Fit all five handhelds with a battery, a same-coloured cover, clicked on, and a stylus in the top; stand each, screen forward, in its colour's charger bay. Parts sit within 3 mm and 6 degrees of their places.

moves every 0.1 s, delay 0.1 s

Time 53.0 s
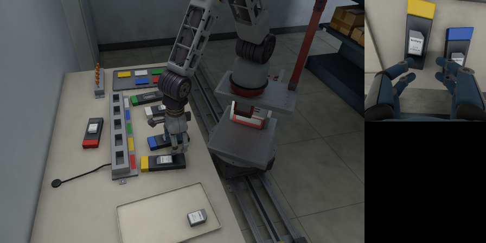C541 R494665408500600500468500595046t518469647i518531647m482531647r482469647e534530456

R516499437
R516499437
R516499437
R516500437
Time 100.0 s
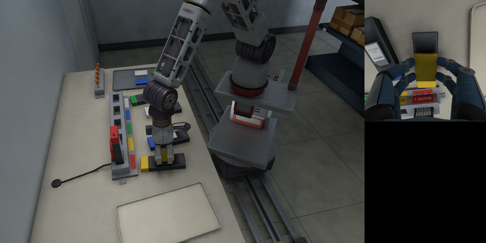C541 R483669403500600500510500400041t518473646i518530646m482529646r482472646e527536451

hold
hold
hold
R500503500500499500500
R499507500500498500500
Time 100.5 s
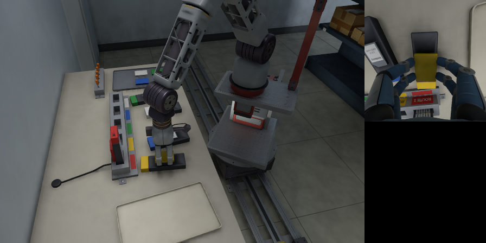C541 R483670403500600500510500400041t518473646i518530646m482529646r482472646e526537451

R499509500
R500508500
R501505500
R500503500
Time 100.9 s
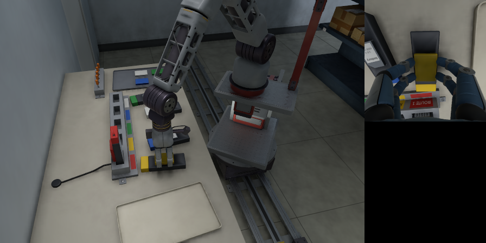C541 R483673403500600500512500401041t518473646i518530646m482529646r482472646e525539449

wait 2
Rt500514496i500479494m500479494r500519495
R500500500t500505499i500492499m500493499r500507499
Rt500499500i500500501m500500501r500499500
Ri500501500m500501500
hold
R500500500t500499500i500501500m500501500r500500499
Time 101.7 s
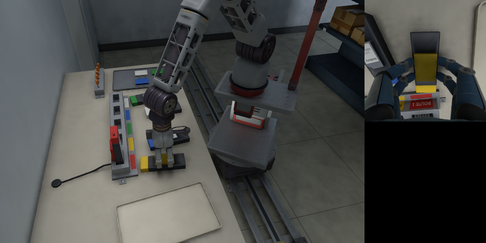C541 R483673403500600500512500401045t518471647i518532647m482531647r482470646e525539449

R500493500t500497500i500503500m500502500r500498500
R500487500t500497500m500503500r500497500
R500489500
Rt500498500i500500499m500501500
